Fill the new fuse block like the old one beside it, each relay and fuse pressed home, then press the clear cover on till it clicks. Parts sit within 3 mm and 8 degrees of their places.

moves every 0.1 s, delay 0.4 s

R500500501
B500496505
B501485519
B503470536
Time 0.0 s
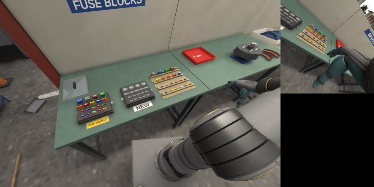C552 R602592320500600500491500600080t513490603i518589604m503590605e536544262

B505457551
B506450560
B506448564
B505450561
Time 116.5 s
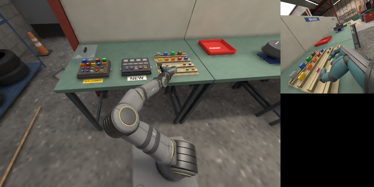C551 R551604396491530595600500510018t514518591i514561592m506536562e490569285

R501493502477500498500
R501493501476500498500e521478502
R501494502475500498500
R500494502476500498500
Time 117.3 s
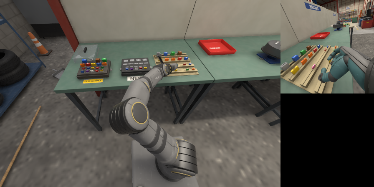C551 R551603396493564577600500510018t514518591i514561592m506536562e500559286

R500495503476500498500
R501495503476500498500
R501496503476500498500
R500496503476500498500
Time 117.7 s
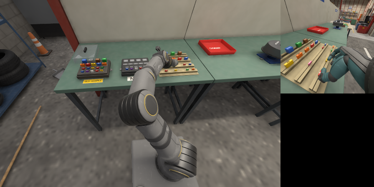C551 R551601396495582556600500509018t514518591i514561592m506536562e505557292

R500496503476500498500
R500496503476500499500
R500497503477500499500
R501498502483500499500
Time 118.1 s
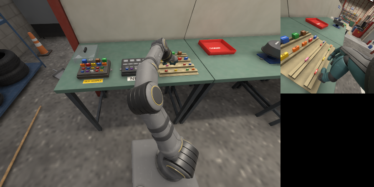C551 R551600397498595531600499509018t514518591i514561592m506536562e510560302

hold
hold
hold
hold
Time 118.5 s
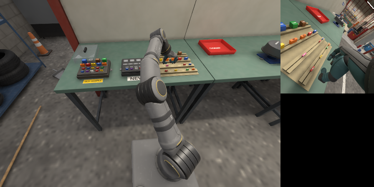C551 R551599397500600505600500509018t514518591i514561592m506536562e517568314

hold
R499499500500499500500
R497497499500498500500
R494493498500496499500
R491489497500494498500
R487484495501492496500e486495488
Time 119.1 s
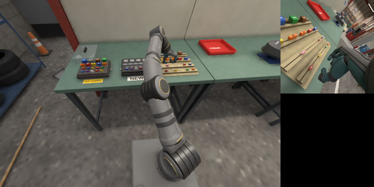C551 R551599397500600499600500509018t514518591i514561592m506536562e518569315

R483479493501490495500e482495484
R479474490501488495500e478494480
R477469488502486495500e478491476
R476465484503485494500e476490471
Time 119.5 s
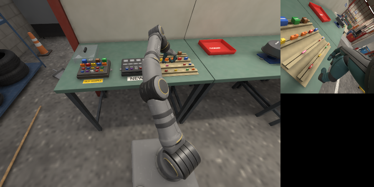C551 R549597396502600500599498514018t514518591i514561592m506536562e516567313

R475460480503483494500e477489466
R475456476504482494500e478488461
R477452471505481495500e480487457
R480450466506480496500e483487452
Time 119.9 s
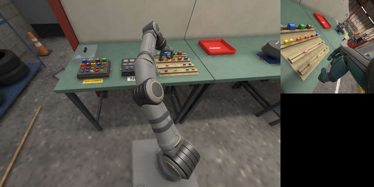C551 R543589393507600502596493526018t514518591i514561592m506536562e510566308

R483449462506480497500e488486448
R489449458507479498500e493486446
R495451456508479499500e499485444
R502455456508478500500e507485443
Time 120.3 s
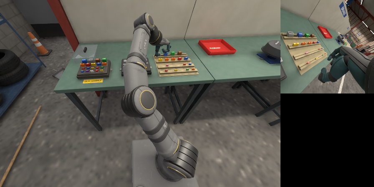C551 R534573385513599510587484547018t514518591i514561592m506536562e501560291

R510459458508478501500
R518466462508478502500
R525474469507479502500e532482454
R531484478505479502500e540482461
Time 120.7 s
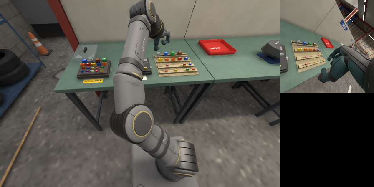C551 R530558373512597520574478563018t514518591i514561592m506536562e499557277

R534496488503480502500e546482469
R535509497500481501500e547484478
R532520505498482500500e547486486
R528530511497483499500e544488494
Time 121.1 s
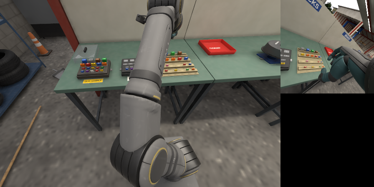C551 R535544359503594533554471579018t514518591i514561592m506536562e509550256

R523539516495483499500e541490500
R517545518494484498500e538492505
R512549519493485497500e534493509
R507550518493486496500e529495512
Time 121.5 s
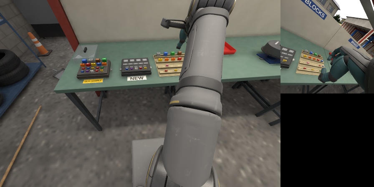C551 R546547357494594533535471589018t514518591i514561592m506536562e525545250

R503550517493486495500e524495514
R500548515493487494500e519496515
R497545512494488494500e515497515
R496540510494490494500e511498514
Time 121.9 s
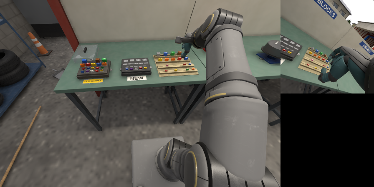C551 R551560362491596526519476595018t514518591i514561592m506536562e535543251

R496535508495491495500e509499512
R496529506496493496500e506499511
R497523504497494497500e504500508
R498516502498496497500e503500506
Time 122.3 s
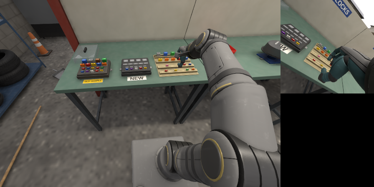C551 R552576367494598517503483598018t514518591i514561592m506536562e542541256

R499509502
R499504501499499499500
hold
hold
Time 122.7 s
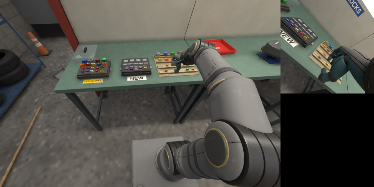C551 R551588369498599511492488599018t514518591i514561592m506536562e544541260

hold
B503500500
B512500500
B527499501
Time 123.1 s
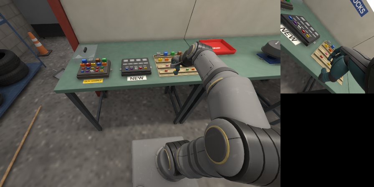C551 R550589369499599510491490599018t514518591i514561592m506536562e545541261

B542499502
B552498502
B555498501
R501499500 B553498501
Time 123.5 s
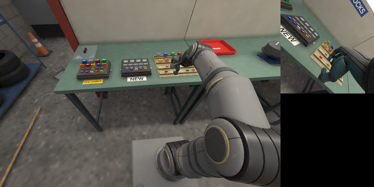C552 R545593368499599511491489599018t514518591i514561592m506536562e539545260

B545499502
B532500501
B516500500
hold
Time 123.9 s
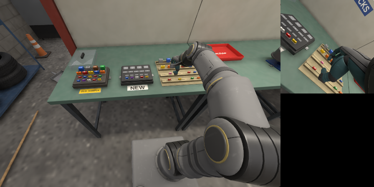C552 R540595373499599510491490599018t514518591i514561592m506536562e535546265

hold
hold
hold
hold
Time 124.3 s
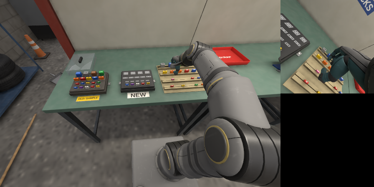C551 R544593371499599510489490599018t514518591i514561592m506536562e540545263

Rt500499502i500502503m499500502
Rt500494508i500509509m499502513
Rt501483513i501520513m499512531
Rt501476511i504524509m500538539
Rt499478505m501550530
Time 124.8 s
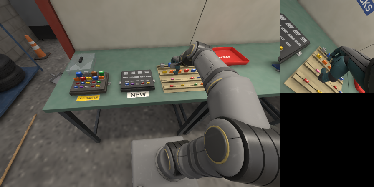C551 R544593372499599510489490599018t514518591i514561592m506536562e540545264

Rt498486500i504506500m501539513
Ri504503500m501524502
hold
hold
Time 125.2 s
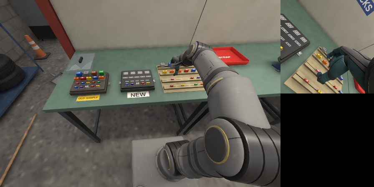C551 R544593372499599510489490599058t515499604i516584605m504556599e540545264

hold
R503500496t500501500i500499500m500499499
R505500492t500506501i500494501m500493499
R507503490t500512501i500489501m500488500
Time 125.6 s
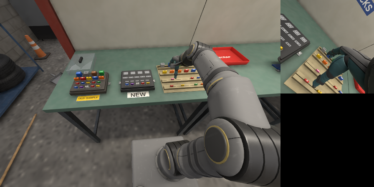C551 R544593372499599510489490599080t513490603i520589604m505588606e540545264

R507506491t500515501i500486500m500487500
R505509493t500513500i500488500m500487500
R504512495t500512500i500489500m500488500
R503514497t500513500i500488500m500488500
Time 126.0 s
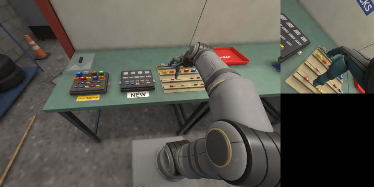C551 R545593370499599510489489599075t513495604i520583605m505584605e540545262

R502515498t500513500i500488500m500488500
R502515499t500512500i500488500m500488500
R501515499t500510500i500489500m500488500
R501515499t500505500i500494500m500495500
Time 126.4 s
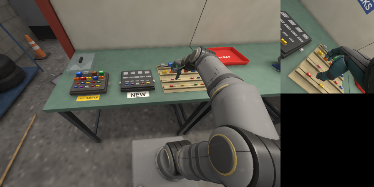C551 R546597368499599510489489599045t513511605i520568605m505568605e541545261

R501515499t500504500i500496500m500495500
R501515500t500500499m500499500
R501515500t500505499i499496499m500497499
R500515500t500501500i500499500m500499500
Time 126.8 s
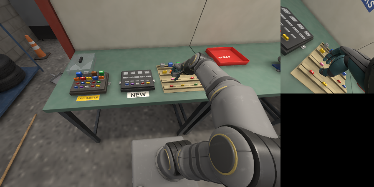C551 R547602367499599510489490599021t513522605i520555606m505556605e541545261

R500515500500501500500t500505499i499497499m500497499
R501515500t500500501i500501500m500500501
R501515500
R501515501
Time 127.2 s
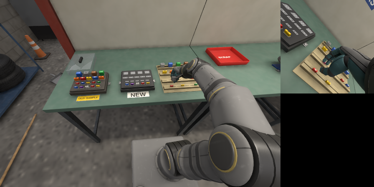C551 R547607367499599510489490599014t513525604i520552605m505553605e541545261

R500515501
R500516501
R500515500
R501511500
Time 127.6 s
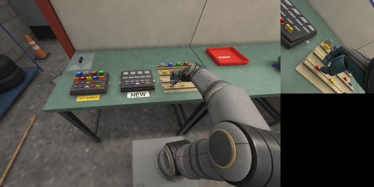C551 R547612367499599510490489599013t513526605i520552605m505553606e541545263

hold
hold
hold
hold
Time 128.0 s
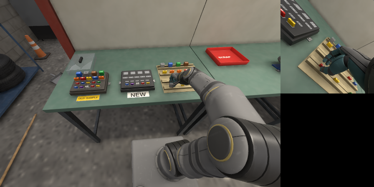C551 R547617367499599510490490599014t513526605i520552605m505553606e541545265

R500500501t500507499i500496500m500494499
R500500502
Ri500496500m500494499
Rt500504500i500495500m500495500
Rt500499500m500501500
Ri500495500m500501500
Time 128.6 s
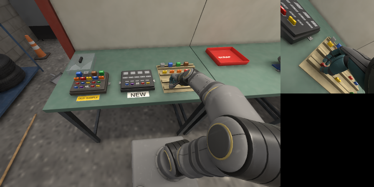C551 R547618367499599510490490599012t513527605i520552605m505552606e541545265

Rt500504499i500499499m500498499
R501499501t501510497i499498498m500495498
R501494501t501514495i499497498m499493497
R500488501t501513495i499495498
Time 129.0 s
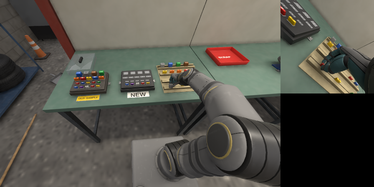C551 R547618367499599510490490599003t513531605i520547606m506547606e541545265

R496478501
R490471501t501511496
R476468502
R460471504
